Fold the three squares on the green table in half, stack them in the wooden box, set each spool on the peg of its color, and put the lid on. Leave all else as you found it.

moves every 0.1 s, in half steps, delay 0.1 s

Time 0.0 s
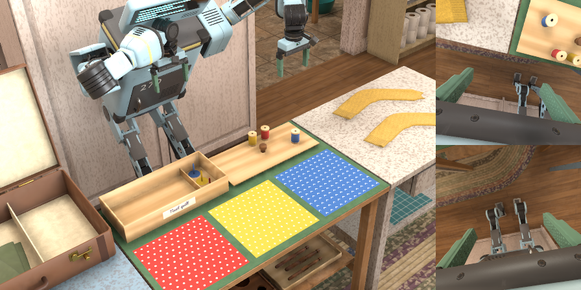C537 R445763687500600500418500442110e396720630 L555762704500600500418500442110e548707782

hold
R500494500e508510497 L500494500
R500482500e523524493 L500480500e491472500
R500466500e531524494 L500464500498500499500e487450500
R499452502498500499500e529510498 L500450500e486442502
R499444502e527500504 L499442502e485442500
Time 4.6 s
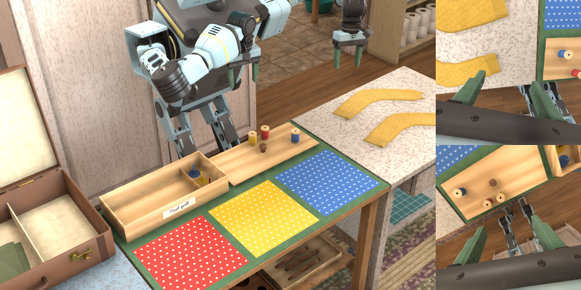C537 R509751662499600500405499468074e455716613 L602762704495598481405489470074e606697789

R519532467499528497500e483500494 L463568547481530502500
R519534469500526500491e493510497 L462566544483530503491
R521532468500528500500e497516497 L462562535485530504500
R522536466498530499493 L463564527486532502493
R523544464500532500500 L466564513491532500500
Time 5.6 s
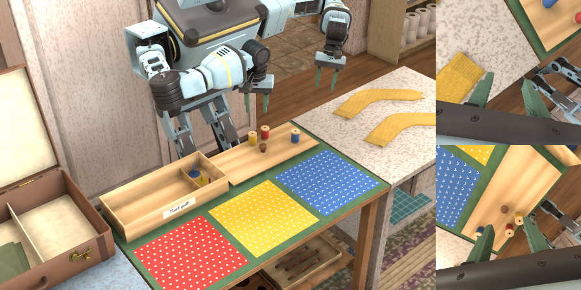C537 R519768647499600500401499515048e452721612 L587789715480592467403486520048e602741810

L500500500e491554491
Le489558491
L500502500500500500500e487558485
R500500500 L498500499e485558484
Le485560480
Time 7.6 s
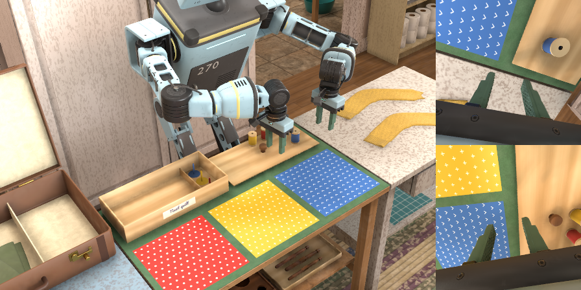C537 R533793624499600500435499576045e458734613 L581796661496600498435499576045e606759736

R511520481500516500500 L497502450503516493500
R506510492501508498500 L497502477
hold
hold
hold
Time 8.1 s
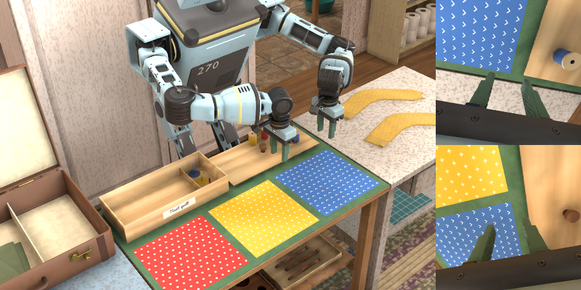C537 R535797621500600500442500582045e459736614 L580797652500600501443499582045e601755724

hold
hold
L498502499
hold
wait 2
R505514498 L505514503500498500500
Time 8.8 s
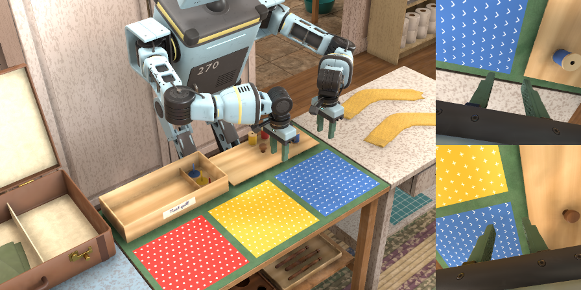C537 R535797621500600500442500582045e459736614 L580797652500600500442500582045e601756724

R510530498 L511530505
R507552499 L511552505500498500500
R504566500 L506566501
R501564498 L502564501
R501552498 L500552500
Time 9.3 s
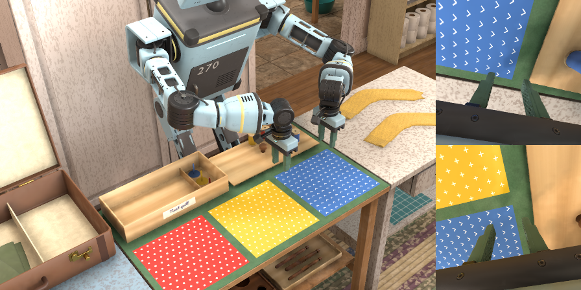C537 R537809620500600500442500582045e461742615 L582809652500600500441500581045e601760726

R500540500 L500540500
R499532502 L500530500
R502516501 L500518500
hold
R500500500 L499504502
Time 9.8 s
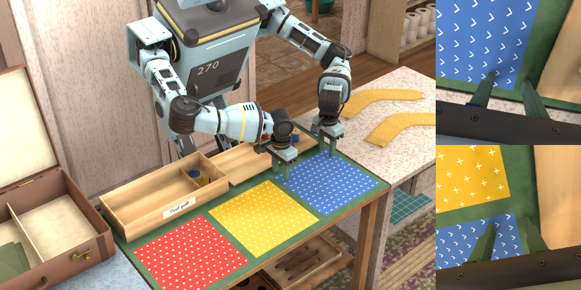C537 R537817620500600500442500582045e462747616 L582817652500600500441500581045e599764727

hold
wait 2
R500504500 L500508500
R501508498 L500510500
L499512502
hold
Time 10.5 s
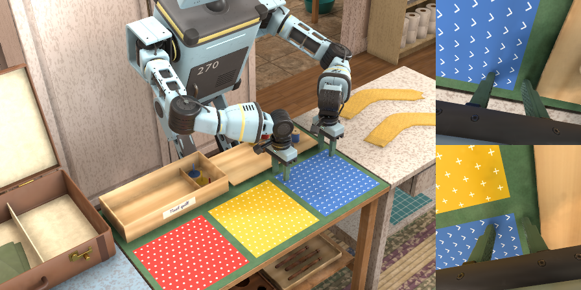C537 R537818620500600500442500582045e462747616 L582817652500600499441501581045e599765727

hold
R500504500 L499510502
R501508498
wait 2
R500508500500500500460 L500510500502500501460
R500508500500500500460 L500510500502500501460
